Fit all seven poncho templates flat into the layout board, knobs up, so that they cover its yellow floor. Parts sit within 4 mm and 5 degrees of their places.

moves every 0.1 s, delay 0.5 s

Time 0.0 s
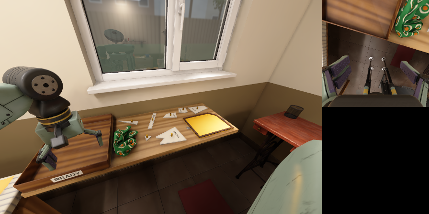C533 R431590304500600500582500557120e409555220 E465532

hold
B502498497
B506492489
B512484479
B517476469
B522469460
B525464452
B528460448
B529459446
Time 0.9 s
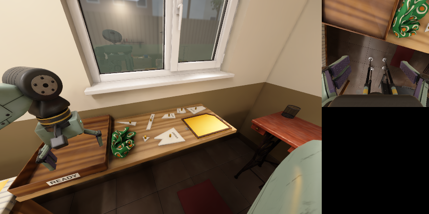C533 R431590304500600500582500557120e410556221 E465531

B529459447
B526462449
B524465454
B520471462
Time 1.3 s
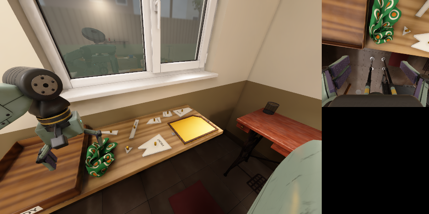C533 R431590304500600500582500557120e410555220 E465532

B516478471
B511485480
B504494491
hold
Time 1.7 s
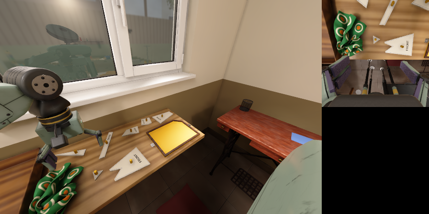C533 R431590304500600500582500557120e409555220 E465532

hold
hold
hold
hold
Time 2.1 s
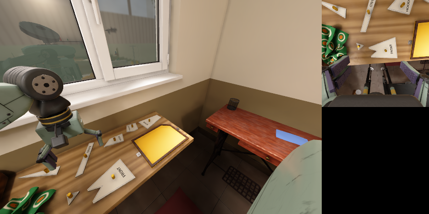C533 R431590304500600500582500557120e409555220 E465532

hold
E507503
E528512
E555523
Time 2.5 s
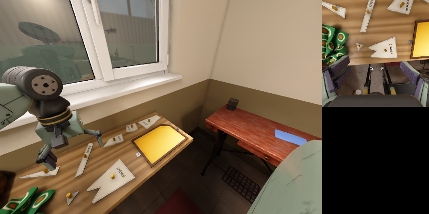C533 R431590304500600500582500557120e409555220 E465532

E575532
E573531
E552522
hold
hold
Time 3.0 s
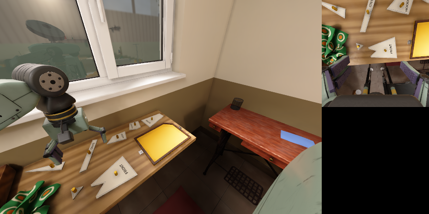C535 R439589310500600500587500549120e409554229 E471534

hold
hold
hold
hold
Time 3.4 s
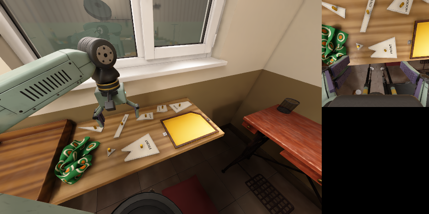C541 R462587323500600500597500526120e413552251 E485540

R497501502500500500460
R491503505501500500460
R480509511502499501460
R469514517503499501460
R461519521504499501460
R456523524505499501460
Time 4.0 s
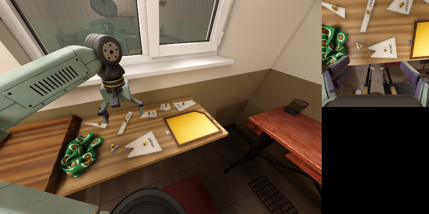C542 R463587323500600500597500525120e413552252 E486540

R454525525505499502460
R454526525505499502460e494518497
R455525524505499502460
R454525525506499502467
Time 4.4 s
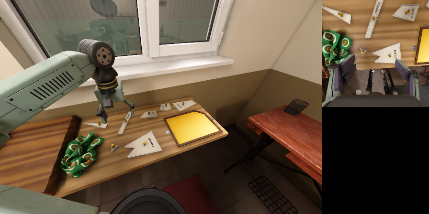C542 R451592330499600504597500526091e411557251 E486540

R455524525506499502500
R456524524505499502500
R458523523505499502500
R464521520504499502500
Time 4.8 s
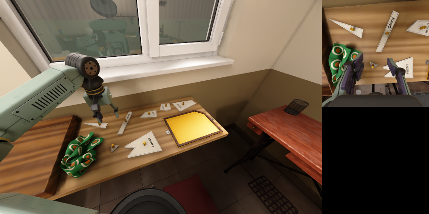C542 R432603340498599510596500527054e408566250 E486540

R475516514503499502500
R485511509
R494506504502500501500
hold
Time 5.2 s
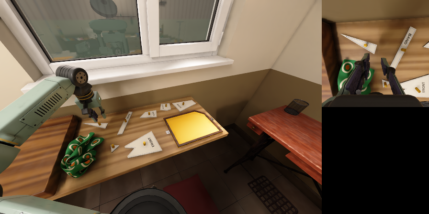C542 R414613350496599517596499528030e407573252 E486540

R500501500
hold
R500500500
hold
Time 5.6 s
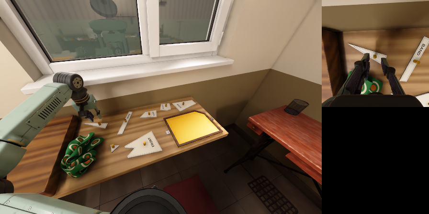C542 R406618354494598519596500529030e406577254 E486540

hold
R500505501498500499500
R500511502495500498500
R500518504493500498500
R499521504493500498500
R499521502
R500518501498500500470
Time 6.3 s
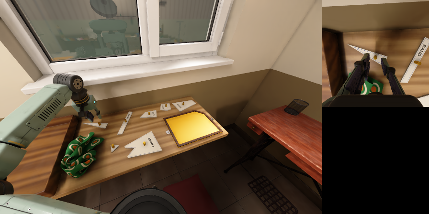C542 R406618354494598520596500529030e406577254 E486540

R500513500
R500508500
hold
R500501500
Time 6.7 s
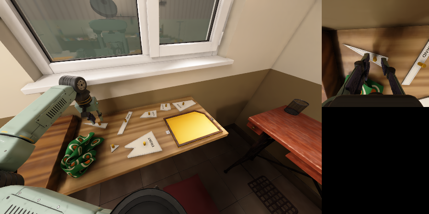C542 R406626355497599511596500529030e407579259 E486540

hold
hold
R502493500500499500500
R505485500500497500500
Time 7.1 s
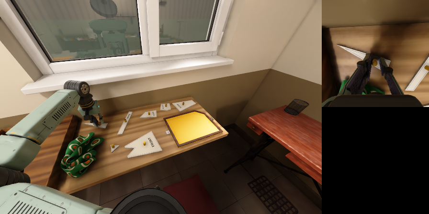C542 R406631356497599510596500529013e407581260 E486540

R513476500500493500500
R522473500500489500500
R530480501500485500500
R535492500500483499500
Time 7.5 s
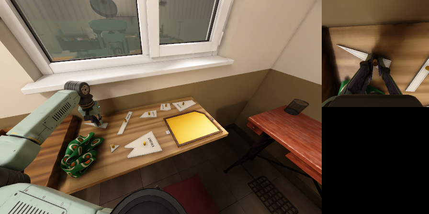C542 R406631356497599510596500529011e407581260 E486540

R537499501500482499500
R537500501500481500500
R537500501500481500500
R538500500500481499500
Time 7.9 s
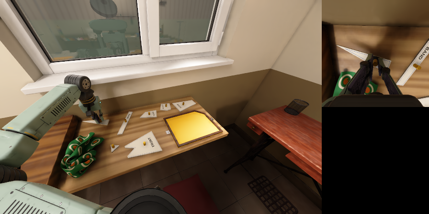C542 R413621356495599510591500541011e408575261 E486540

R536500500500481499500
R537500501500481499500
R538500501500481500500
R538500500499481500500
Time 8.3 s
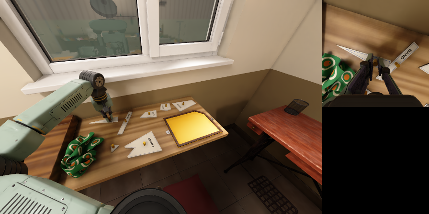C542 R428620356493599508577500564011e410571265 E486540

R537499500499481500500
R537499501500481499500
R537500501500481499500
R537500500500480500500
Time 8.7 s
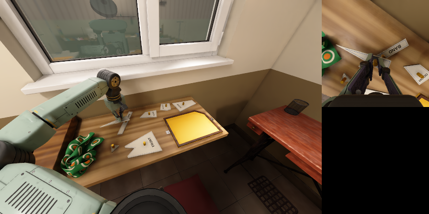C542 R444620356491599506557500582011e412568271 E486540

R538500500500481500500
R537500500500481500500
R537500501500481499500
R538499501500481499500
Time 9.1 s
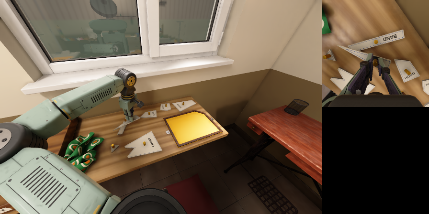C542 R460620356490599503532500595011e417565280 E486540

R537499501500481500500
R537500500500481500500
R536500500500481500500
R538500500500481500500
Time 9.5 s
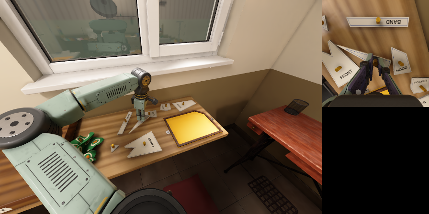C542 R476620356489599500505501600011e424561289 E486540

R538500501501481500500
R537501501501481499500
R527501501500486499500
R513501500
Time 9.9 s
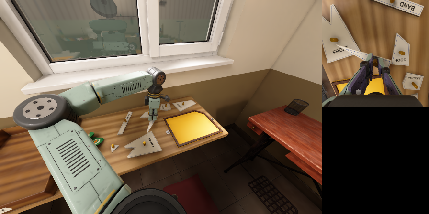C542 R491620356490599497477501597011e432558298 E486540

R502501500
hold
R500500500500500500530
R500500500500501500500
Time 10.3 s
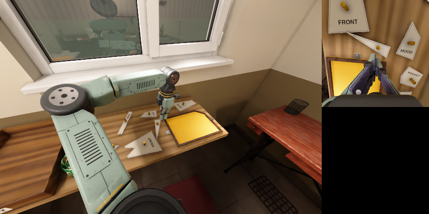C542 R507620357491599495452500588000e441556306 E486540

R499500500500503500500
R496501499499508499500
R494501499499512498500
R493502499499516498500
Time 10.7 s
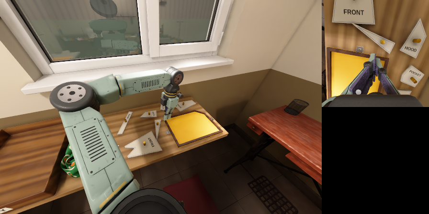C542 R508621357491599494450501587000e441556306 E486540

R493502500499518498500
R493502500499520498500
R492502499499520498500
R492503499499519498500
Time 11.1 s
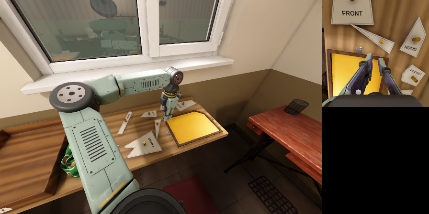C542 R507621357492599494457502590023e439557306 E486540

R492503499499519498500
R492503499499519498500
R492502499499519498500
R492502499500520498500
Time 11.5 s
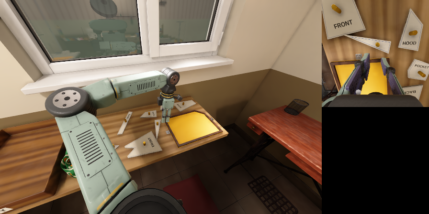C542 R504622356493600495483504598030e436561304 E486540

R492502499500519498500
R492503499500519498500
R492503499499520498500
R493503499499518498500
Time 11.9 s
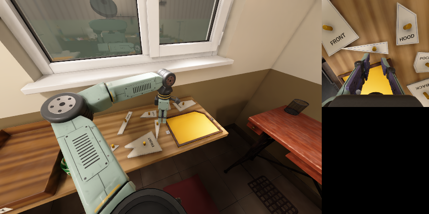C542 R501623356495600495511505599030e433564302 E486540

R494502500500515499500
R495502500500512499500
R497501500500507499500
R498500500500503500500
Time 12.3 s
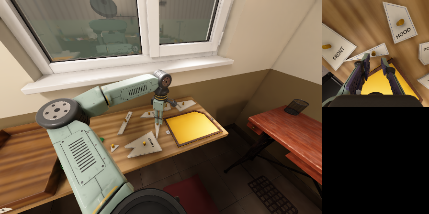C542 R497624355497600496539505592030e429568300 E486540

hold
R500500500
hold
hold
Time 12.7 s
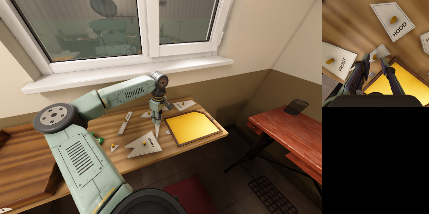C542 R495625355498600496557504582030e428570299 E486540

R500504500500500498500
R500509499499500496500
R500512499
R500512500500500498470
R500509500
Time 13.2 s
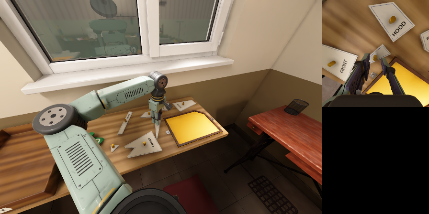C542 R495625355498600496558504581030e428570299 E486540

R500506500
hold
hold
hold
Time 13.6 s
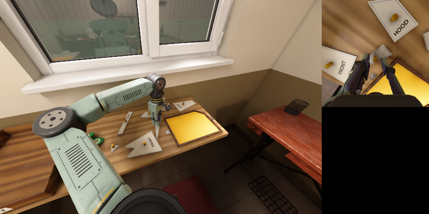C542 R495629355501600495558503581030e426573298 E486540

R501494500
R504486500500499500500
R512477501501496501500
R521474502501493501500
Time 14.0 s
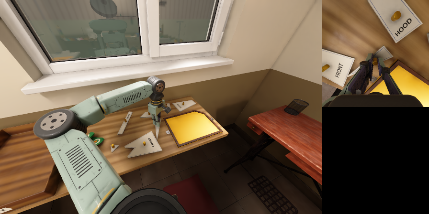C542 R495631355502600496558502581011e426574298 E486540

R529481503501491501500
R533493504502490501500
R532503503502490501500
R527507503502491501500
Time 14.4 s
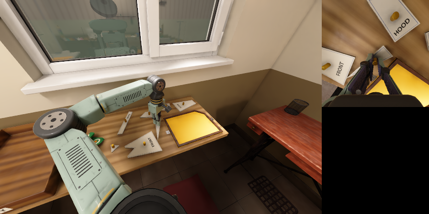C542 R496627355502600496557502582010e427571299 E486540

R519511502502494500500
R511514501501497500500
R504512500
R501507500
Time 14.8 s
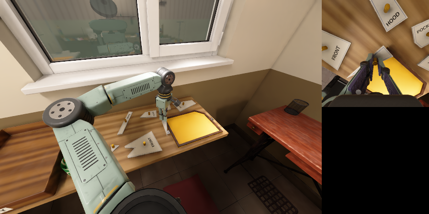C542 R508621357501600498546501589010e435566306 E486540

hold
hold
hold
R500500500500499500500
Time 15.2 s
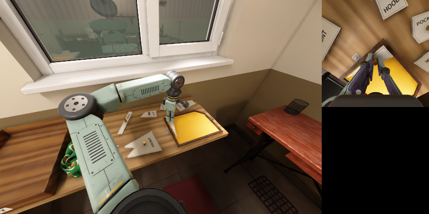C542 R515626357500600500539500592010e439568309 E486540

hold
hold
R500500500500501499500
R500500500499502499500
hold
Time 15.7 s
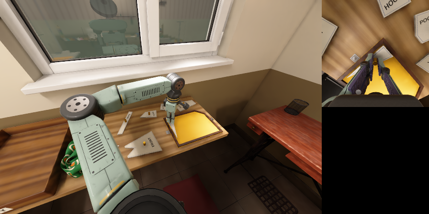C542 R515627357500600500538500592010e439568309 E486540

R500502500
R500504500
R500505500
R500505500
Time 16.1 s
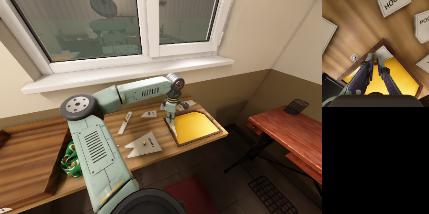C542 R515627357501600500539500592010e438568309 E486540

R499504500
R499502500
hold
R500500500
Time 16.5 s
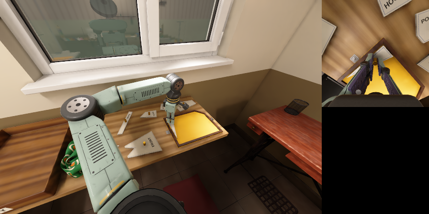C542 R515628357501600499540500592010e438569309 E486540

hold
hold
R500500500500500500510
hold
R500499500
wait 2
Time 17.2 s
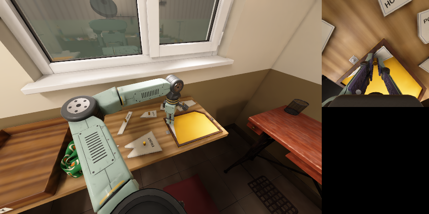C542 R515630357501600499540500592010e438570309 E486540

hold
R498495501500500500510
R495489503500499500500
R485482509501497501500
